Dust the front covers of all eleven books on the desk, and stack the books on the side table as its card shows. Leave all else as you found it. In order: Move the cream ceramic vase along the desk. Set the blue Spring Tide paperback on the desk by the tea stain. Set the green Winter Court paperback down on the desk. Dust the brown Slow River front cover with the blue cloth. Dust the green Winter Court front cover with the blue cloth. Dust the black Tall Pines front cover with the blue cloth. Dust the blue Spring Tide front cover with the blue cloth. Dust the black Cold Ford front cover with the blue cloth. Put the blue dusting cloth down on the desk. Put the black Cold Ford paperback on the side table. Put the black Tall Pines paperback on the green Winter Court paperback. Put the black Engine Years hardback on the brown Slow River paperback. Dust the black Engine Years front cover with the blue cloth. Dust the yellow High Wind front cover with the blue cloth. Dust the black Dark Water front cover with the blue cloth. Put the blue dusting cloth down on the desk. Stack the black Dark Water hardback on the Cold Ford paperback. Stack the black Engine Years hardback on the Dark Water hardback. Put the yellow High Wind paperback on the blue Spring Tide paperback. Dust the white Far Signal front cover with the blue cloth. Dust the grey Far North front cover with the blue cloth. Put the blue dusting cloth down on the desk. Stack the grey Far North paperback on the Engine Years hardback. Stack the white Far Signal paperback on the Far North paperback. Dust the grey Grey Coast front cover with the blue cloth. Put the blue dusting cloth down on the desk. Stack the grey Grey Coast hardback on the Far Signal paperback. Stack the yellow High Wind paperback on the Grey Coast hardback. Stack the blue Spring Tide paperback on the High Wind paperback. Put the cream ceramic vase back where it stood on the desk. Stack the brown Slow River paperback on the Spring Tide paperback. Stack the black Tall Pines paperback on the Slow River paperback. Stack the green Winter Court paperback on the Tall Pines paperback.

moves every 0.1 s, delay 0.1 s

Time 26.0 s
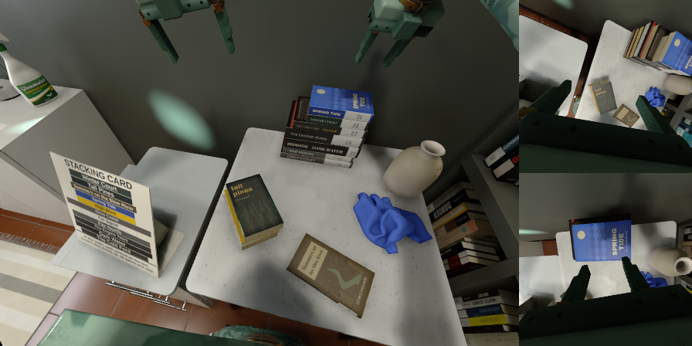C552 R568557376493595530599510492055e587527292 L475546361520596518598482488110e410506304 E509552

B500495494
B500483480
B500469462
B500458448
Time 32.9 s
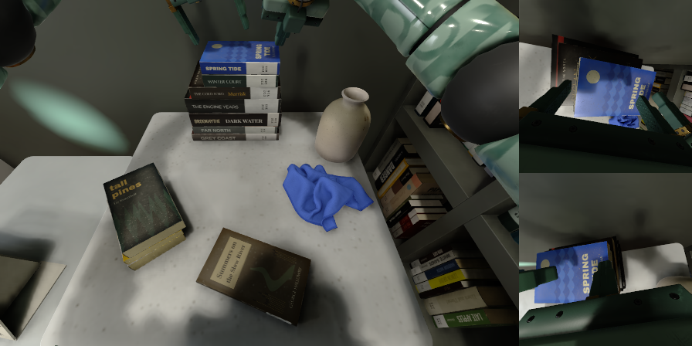C552 R515549383484581556599514508000e559527293 L482545383529593522596472491110e433515310 E509552

R500501499
R500502499
R500503500
R500503500
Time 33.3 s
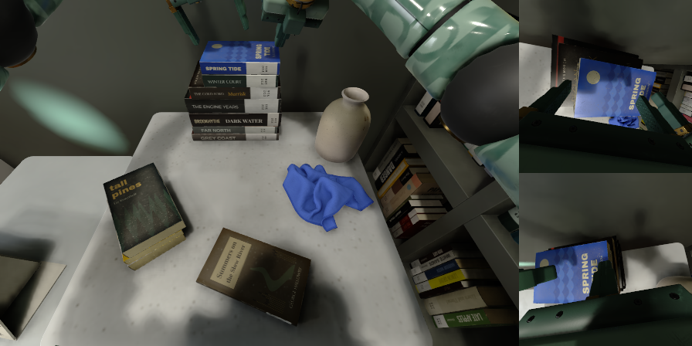C552 R515550383484581556599514508000e559527293 L482545383529593522596472491110e433515310 E509552

R500504499
R500504499
R500503499
R500503499
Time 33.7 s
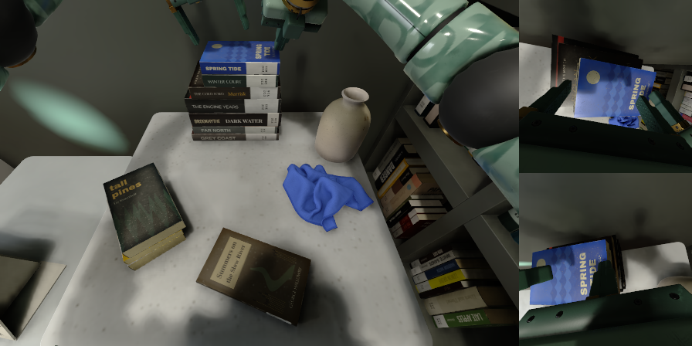C552 R515552383484581556599514508000e559529293 L482545383529593522596472491110e433515310 E509552

R500503499
R500499499
hold
hold
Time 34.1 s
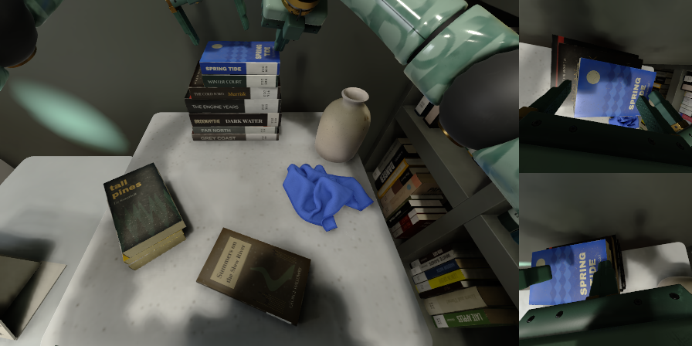C552 R515552383484581556599514508000e560529293 L482545383529593522596472491110e433515310 E509552

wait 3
R504497499
R508496499 L500500499
R513500499 L500506499
R514507498 L500513499
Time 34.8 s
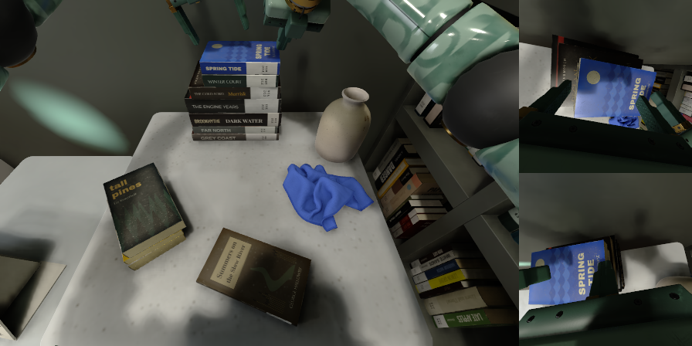C552 R516551383484581556599514507000e561529293 L482545383529593522596472491110e433515310 E509552

R510514499 L500519499
R503518499 L501520499
R496513499 L504513499
R491506499 L508506499
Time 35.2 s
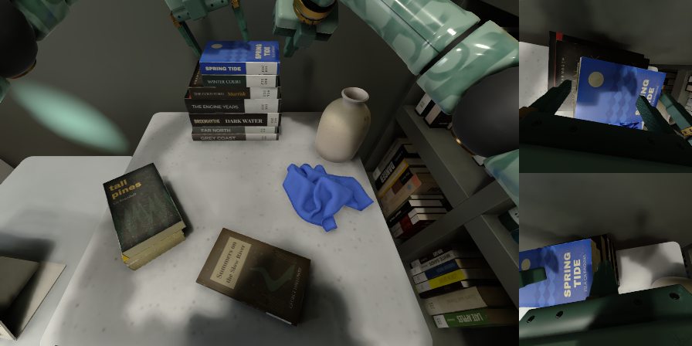C552 R520556382484581556599514507000e566533293 L482552383529593522596472491110e430519310 E509552

R489501499 L510501499
R490500499 L510500499
R490499500 L511499499
R487499499 L514499498
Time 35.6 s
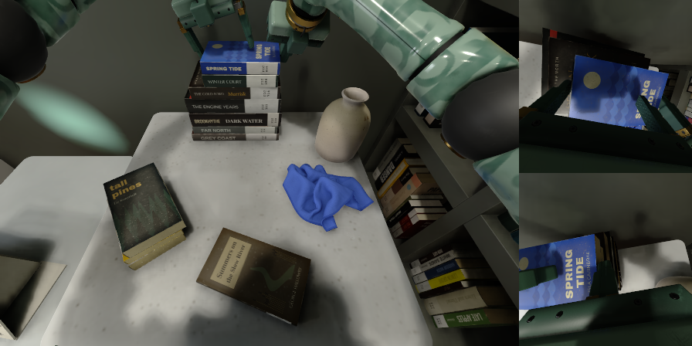C552 R518558383485582556599514507000e563534294 L485554383528593522596473491110e432519311 E509552

R486499498 L514498498
hold
hold
hold
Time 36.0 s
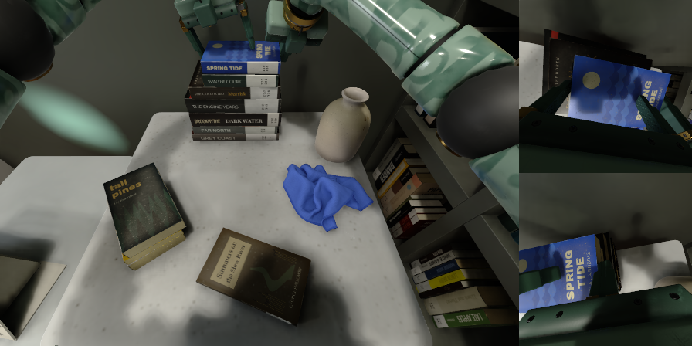C552 R517558383487582556599512505000e562533294 L485554383525594522597476492110e434519311 E509552

R487494497 L512491497
R488488497 L511485496
R489483496 L511481496
R490483496 L510482497
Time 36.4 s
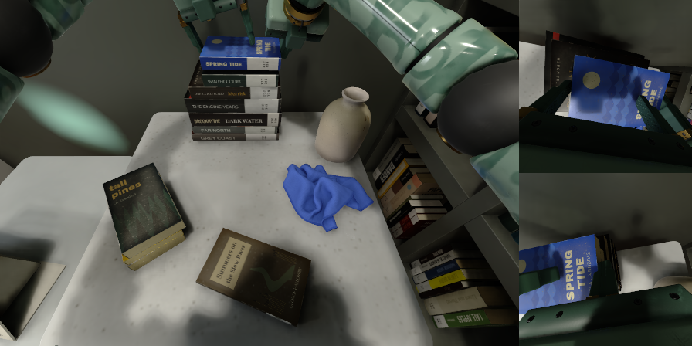C552 R517555383487582556599512505000e561532293 L485551383525594522597476492110e435518310 E509552

R490488497 L510488497
hold
hold
L509497498
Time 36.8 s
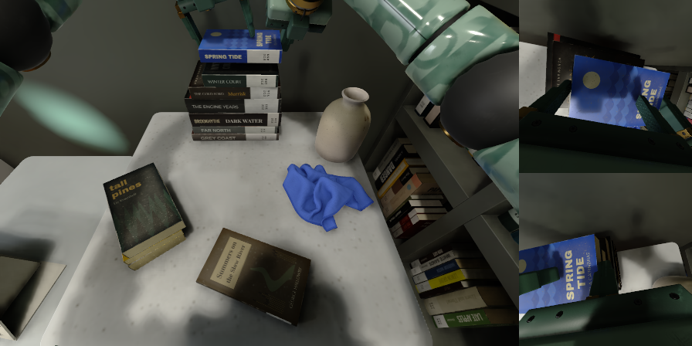C552 R518552383487582556599512505000e560529293 L485548383526594522597476492110e436516310 E509552

hold
hold
hold
Le499496498
Le499490496
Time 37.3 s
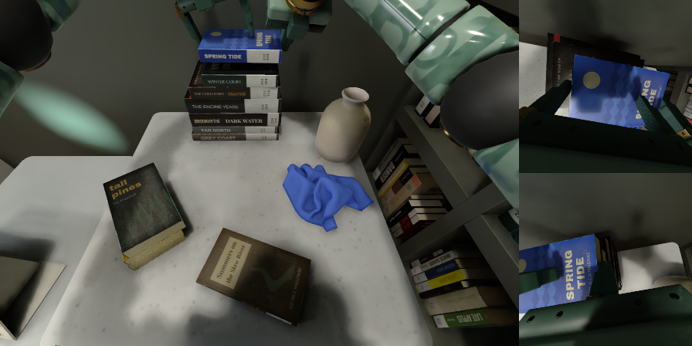C552 R518552383487582556599512505000e560529293 L485548383526594522597475492110e436516310 E509552

Le500487495
Le502488496
Le502488495
hold
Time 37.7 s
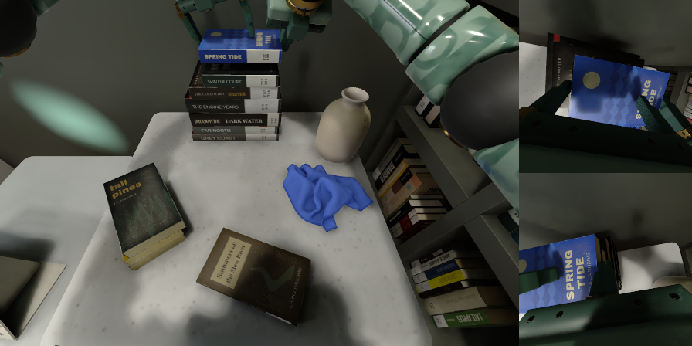C552 R518552383487582556599512505000e560529293 L485548383526594522597475492110e436511309 E509552

hold
hold
R488495489 L508494490
R487491480 L506490482
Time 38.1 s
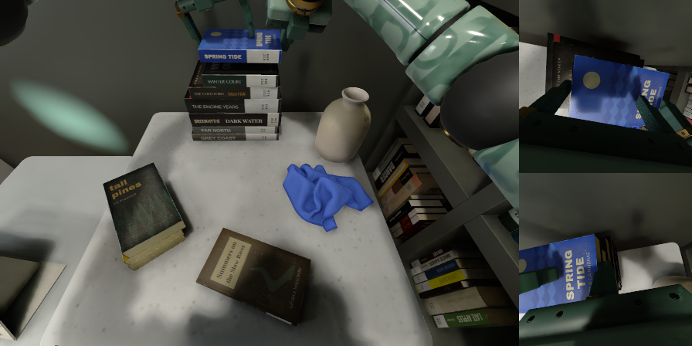C552 R517552383487582556599512505000e560529293 L485548383526594522597475492110e437509308 E509552

R484484467 L503482468
R482479457500497503500e523496498 L500477457
R480478449e524491497 L498475450
R480482447 L497479447
